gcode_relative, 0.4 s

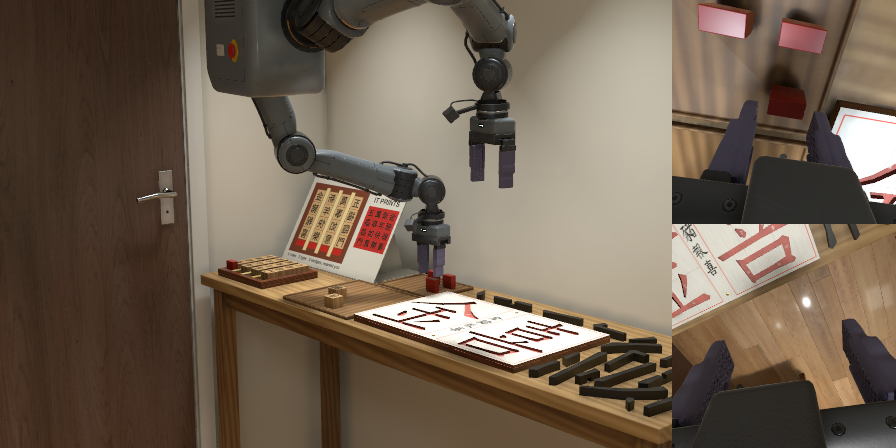R 325 -399 382, 0 0 -100, 0 -100 0, 94. L 482 127 64, -1 0 -100, 25 -97 0, 44. Base. Camera -797 -2146 692, 40 90 -19, 91 -41 -2

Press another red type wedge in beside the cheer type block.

T2 G91 G1 X-1.9 Y-1.2 Z-14.8 A0.2 B-0.1 C-0.6 S43.9
